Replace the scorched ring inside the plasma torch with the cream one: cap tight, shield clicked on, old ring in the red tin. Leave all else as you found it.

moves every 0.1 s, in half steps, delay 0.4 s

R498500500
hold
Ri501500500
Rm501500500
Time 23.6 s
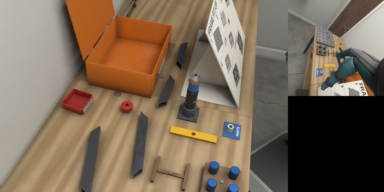C545 R598609400500600500417500444080t513490603i520589604m505590605e683578459

Ri502500500m502500500
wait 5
B501502499
B504505495
B508511490
B512517485
B516522480
B520527475
B523532471
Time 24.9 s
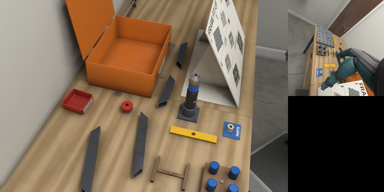C545 R598609400500600500417500445080t513490603i520589604m505590605e683578456

B527537467
B530541463
B533544459
B536547456
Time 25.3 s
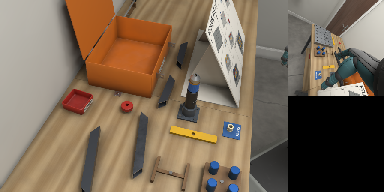C545 R593609393500600500413500450080t513490603i520589604m505590605e682578443

B538551453
B540553451
B542555449
B544557448
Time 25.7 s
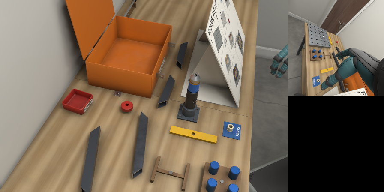C545 R584609383500600500408500460080t513490603i520589604m505590605e677578421

B544558447
B544558446
B544558446
B544557447
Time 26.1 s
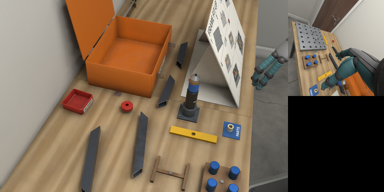C545 R571609371500600500403500475080t513490603i520589604m505590605e668578394

B544556448
B543555449
B540553451
B538551453
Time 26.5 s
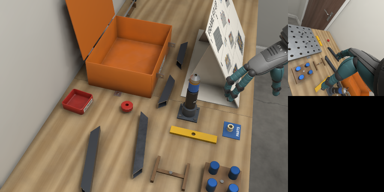C545 R554609361500600500400500490080t513490603i520589604m505590605e654578368

B536548456
B533544459
B530540463
B527536467
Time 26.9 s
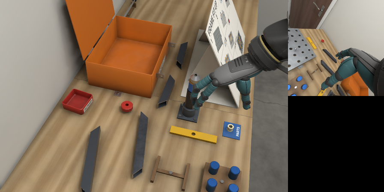C545 R537609354500600500400500506080t513490603i520589604m505590605e638578346

B524532471
B520527475
B516522480
B512517485
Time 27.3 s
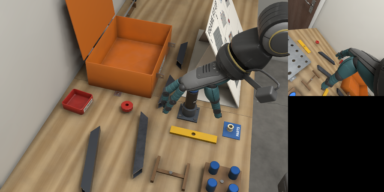C545 R523609350500600500402500518080t513490603i520589604m505590605e623578331

B508512490
B504506495
hold
hold
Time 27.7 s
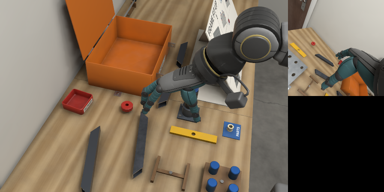C545 R515609349500600500403500524080t513490603i520589604m505590605e614578324

hold
hold
B501499500
B504490500
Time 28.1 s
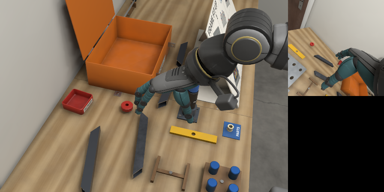C545 R513609349500600500403500526080t513490603i520589604m505590605e613578323

B509478500
B513470500
B512473500
B507485500
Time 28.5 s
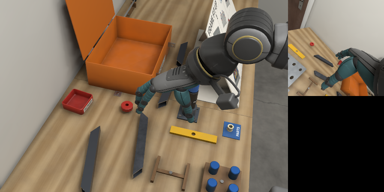C545 R513609349500600500403500526080t513490603i520589604m505590605e613578324

hold
hold
hold
hold
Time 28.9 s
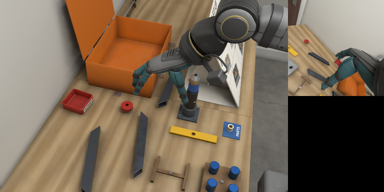C545 R511609363500600500403500526080t513490603i520589604m505590605e611578336

hold
hold
R504504512500508500500t500501500i500496501m500498500
R513510526500518500500t500507501i500490501m500493500
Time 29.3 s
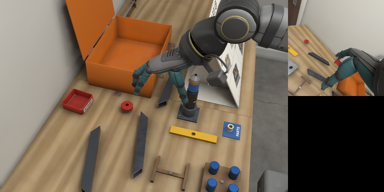C545 R511609361500600500403500526080t513490603i520589604m505590605e611578335

R521514541500530500500t500512501i500486501m500488500
R526518551500538500500t500515501i500488500m500488500
R528522555500542500500t500513500i500490500m500488500
R528522557500542500500t500505500i500496500m500495500
R528520557500542500500t500504500i500497500m500495500
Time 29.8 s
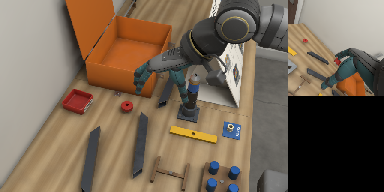C545 R513610364500600500405500532078t513493604i520582606m505586605e612578335

R528522557500542498500t500506500i500498500m500498500
R528522557500544498500t501521497i500491499m500491498
R530522559500544500500t500503500i500498500m500498500
R530522557500544500500t500496500i500501500
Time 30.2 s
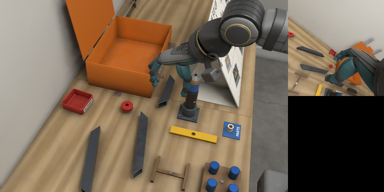C545 R518614374500600500417500556053t513506605i520571606m505573605e614578334

R530522557502542500500
R528522557502542498500
R528520557500542500500i500501500
R528520557500544500500
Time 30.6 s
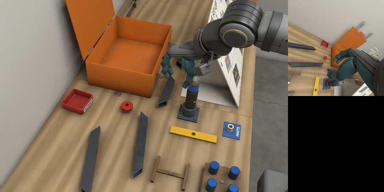C545 R524618384500600500436500577037t513517604i520566605m505568605e613578333

R530522557500544500500
R528522557502542500500
R528522559500542500500
R528522557500542500500
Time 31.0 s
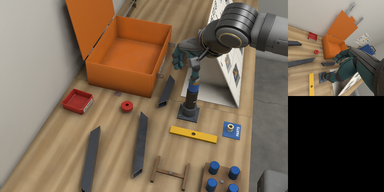C545 R529622394500600500459500591047t513509604i520569605m505570605e611578334

R530524557500544498500
R526530551502542498500
R521538543500542500500
R515544532500540500500
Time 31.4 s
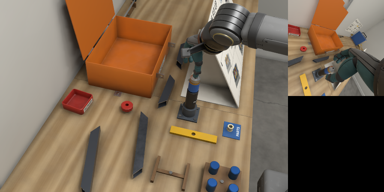C545 R535626405500600500485500599048t513509604i520569605m505570605e606578337

R509544520500536500500
R504538510500528500500
R502528504500520500500
R500516502
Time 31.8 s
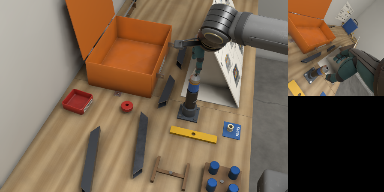C545 R539632414500600500512500599048t513509604i520569605m505570605e601579341

hold
hold
hold
hold
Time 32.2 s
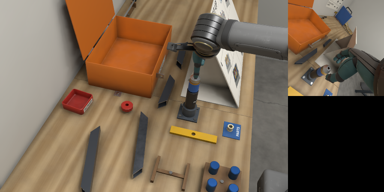C545 R540639416500600500529500596048t513509604i520569605m505570605e597579343

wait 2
R498514500t500501500
R496528500500502498500t500509500i500496500m500496500
R496536500t500503500i500498500m500498500
R498532500t500506500i500497500m500497500
R500528502t501516497i499491499m500491498
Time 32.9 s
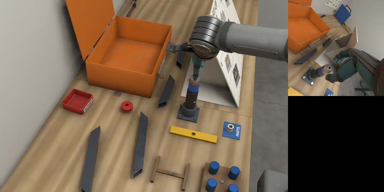C545 R540640416500600500530500595048t513509604i520569605m505570605e597579344

R500526502t500499500i500499500m500498500
R498524502
R500522502t499491501
R498514500t500495500
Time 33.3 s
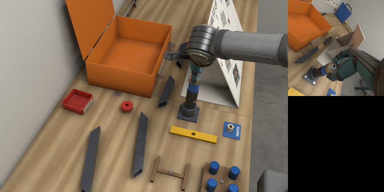C545 R540646416501600500530500595035t513517604i520565605m505566605e595580344

R500508500t500498500
hold
Rt500504500i500497500m500497500
Rt500506500i500495500m500495500
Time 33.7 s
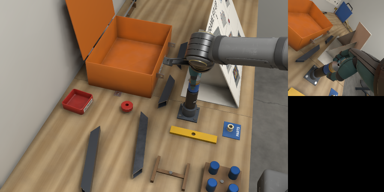C545 R540650416501600500531500595040t513513604i520566605m505565605e594580345

Ri500495500m500495500
Rt500505500i500495500m500495500
Rt500504500i500495500m500495500
Rt500504500i500495500m500495500
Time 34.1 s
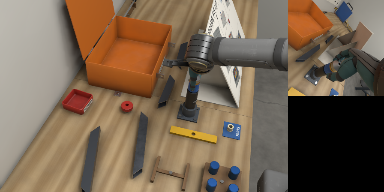C545 R540650416501600500531500595036t513515604i520563605m505563605e594580345

Rt500500499i500499500m500499500
Rt501510498i499495499m500495498
Rt502521494i499490497m500491496
Rt503528490i498486495m500487494
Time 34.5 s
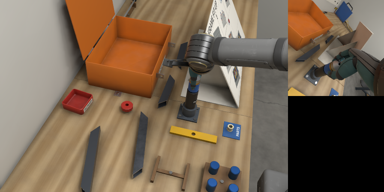C545 R540650416501600500531500595027t513519604i520559606m505558606e594580345

R500498500500498500500
R500498500500486500500i498485496m499486495
R500498500502474500500
R498498502500460500500
R498498502500452500500
R498498502500444502500t499526490
R496500502500436502500
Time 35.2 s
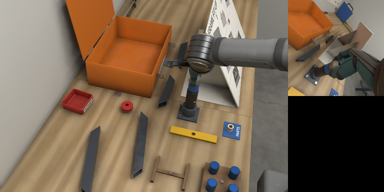C545 R540650416501600500526500597023t514522604i520558605m505557605e596580344

R496500500500424500500
R494500500500414500500t493526490i499484495m501490495
R494500500500410500500
R496500500500412500500t491526490
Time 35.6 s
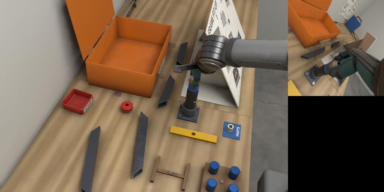C545 R540650416500600500496500600022t519521604i519558606m504555605e602579341

R498500502500414500500
R498500502500412500500
R498498504500408502500t502525491i498486496m500486495
R498498504500410502500
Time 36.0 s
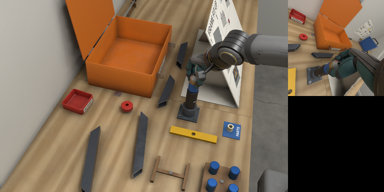C545 R540650416500600500446500584023t514522604i520558606m504557605e606578340

R498498504500420502500
R496498502500442502500
hold
Rt503527490
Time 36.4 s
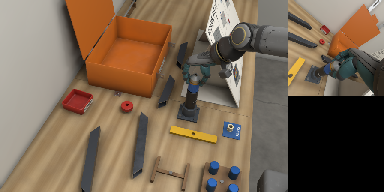C545 R540650416500600500410500543023t510521604i521557605m505557605e602579345

hold
hold
hold
hold
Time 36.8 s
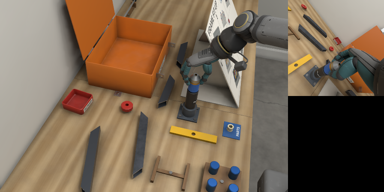C545 R540650416499600500401499512023t511521604i521556605m505557605e599580349

R498500502
Rt504527490
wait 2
Rt503522493i498489497m499490496
R498500502500502498500t501509498i499496499m500496499
R498500502500504498500t500499500i500501500m500501500
R498500502500508498500i500501500
R500500502500524500500t499499500i500502500m500502500
R500500500500544500500t499499500i500502500m500502500
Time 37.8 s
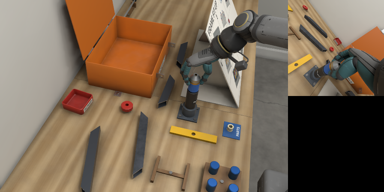C545 R540650416499600500401499512023t512521604i521557605m505557605e599580349

R500500500500566498500t500496500i500505500m500505500
R500500498498580498500t500495500i499506500m500506500
R500500498500586500500t501496500
R498498498500586500500t501499500i499502500
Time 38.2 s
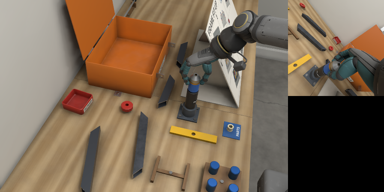C545 R540650416500600501402499522028t512518604i521559606m505558605e601579346

R498498500500584502500
R496498502500586500500
R498500502502592500500
R500498504502600500500
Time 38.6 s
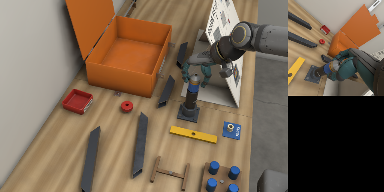C545 R540650416501600500425501566038t512514604i520564606m505564605e606578341

R500498504504608500500
R500498502502616500500
R498498502502620500500
R498500500502622500500
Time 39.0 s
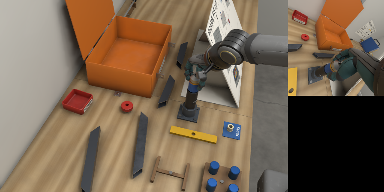C545 R540650415501600499471501596038t512514604i520564606m505565605e603578341

R498502500500622500500
R500502500500624498500
R500500500500622498500
R500500500500620498500t500503500i500497500m500497500
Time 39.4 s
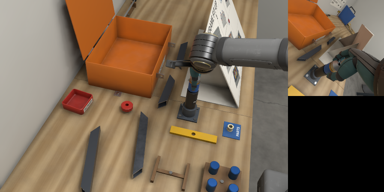C545 R540650416500600500542500591038t512514604i520564606m505565605e590582347

R498500500500604500500t500506500i500494500m500495500
R498500500500582500500i500494500m500495500
R500498500500546500500t500505500i500494500m500495500
Rt500504500i500499500m500495500
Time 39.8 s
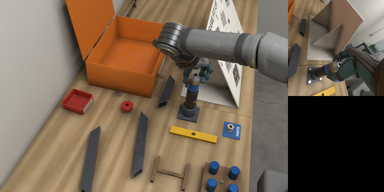C545 R540650416500600500594500534038t512514604i520564606m505565605e574592357

R500498498500498500500t500501500m500499500
R500500500500490500500t501506499i499495499m500497499
R500500500500474500500t501512497i499491498m500494498
R500500500500454500500t501512497
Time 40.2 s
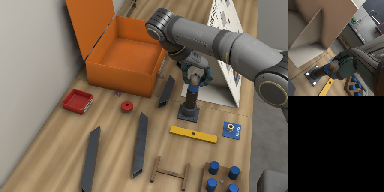C545 R540650416500600500599500489027t512520605i520559606m505560606e570599362

R500498500500426500500t501513497i499491498m500493498
R500498500500400500500
R500498500500386500500
R500498500500380500500
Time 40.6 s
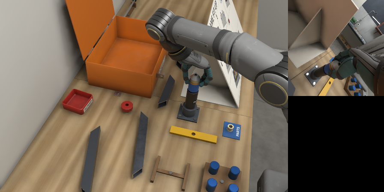C545 R540650416500600500600500499025t513521604i520558606m506558605e571596360

R500498502500380500500t501515496i499491498
R500498502500378500500t501516495i499490497m499493497
R500498502500380500500t501518495i498489497m499492497
R500498502500380500500
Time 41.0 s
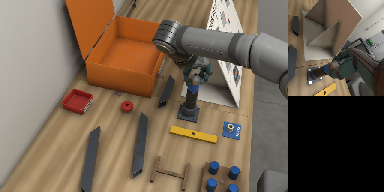C545 R540650416500600500582500557024t513521605i520558606m506558605e582586350

R500498500500386500500
R500500500500392500500
R500500500500402502500
R500500502500410502500
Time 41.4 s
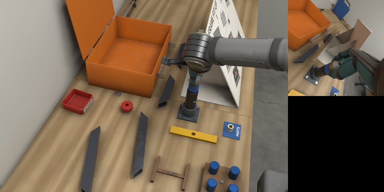C545 R540650416501600500518500598024t513521604i520557606m505557605e598579343

R500498502500414500500
R498500504498414500500
R498500504498412500500
R498498504498410502500
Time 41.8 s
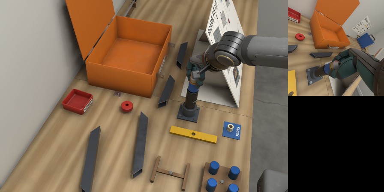C545 R540650416501600500453500588024t513521604i520558606m505558605e606578340

R496498502500416502500
R496498502498428504500t499513496i499491498m501494498
R496498502498456502500t500505499i500497499m500498499
R498498502498488502500t500499500i500501500m500501500
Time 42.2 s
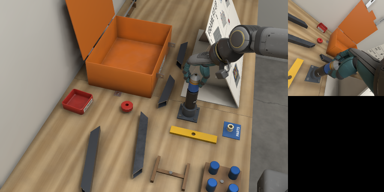C545 R540650416501600500414501550024t513521604i520558606m505558605e603579343

R498498502500520500500i500502500m499502500
R498498500500546500500t500499500i500503500m500502500
R500500500500566500500t500499500i500503500m500503500
R500500498500580500500t500495500i500506500m500506500
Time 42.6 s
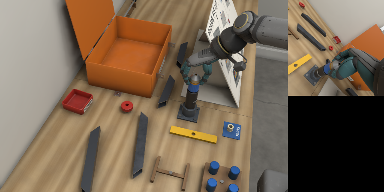C545 R540650416500600500401500514025t513520605i520558606m505557605e599580348

R500500500500588500500i500504500m500505500
R498498500500588500500
R496498500500586500500t500499500m501501500
R496498500500588500500
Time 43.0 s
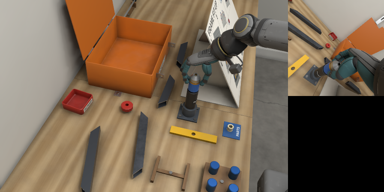C545 R540650416500600500410500543030t513518605i520561606m505560605e604579343

R498500502502596500500
R500498504502604500500
R500498504504614500500
R498498502502620500500
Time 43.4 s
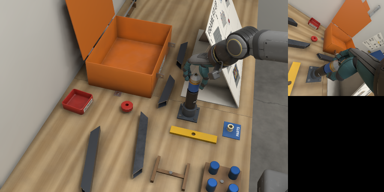C545 R540650415501600499445501584038t513514605i520565606m505565605e605578340

R498500502502622500500
R498500502502622500500
R500500500502622500500e414544551
R500500500500622500500
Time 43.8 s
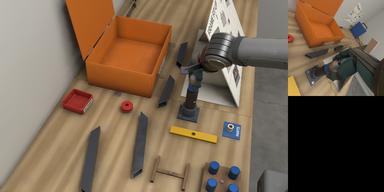C545 R540650416501600499509501600038t513514605i520565606m505565605e597580343

R500502500500622500500
R500500500498618498500t500504500i500496500m500497500
R498500498498600498500t500506500i500494500m500495500
R500500500500576500500i500494500m500495500
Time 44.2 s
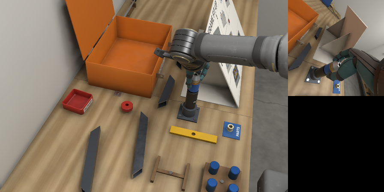C545 R540650416500600500576500565038t513514605i520565606m505565605e581587352

R500500500500540500500t499505500i500494500m500495500
R500498500500512500500t499505500i500498500m500495500
R500498500500496500500t500501500i499497500m500499500
R500498500500492500500t501508498i499495499m500497499
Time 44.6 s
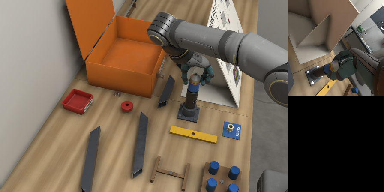C545 R539650416500600500600500500030t513518605i520561606m505561605e570598361

Rt502514496i499491498m500494498
R500500500t502518495i499489497m499492497
Rt501517495
Rt501518495i498488497m500491497
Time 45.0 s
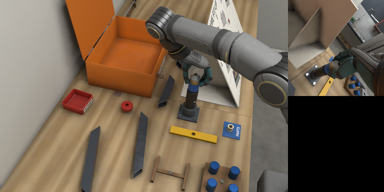C545 R540650416500600500600500490027t513520605i520559606m506559606e570598362

hold
R500498500500494500500
R500498500500476500500
R500498500500452500500
R500498500500420500500
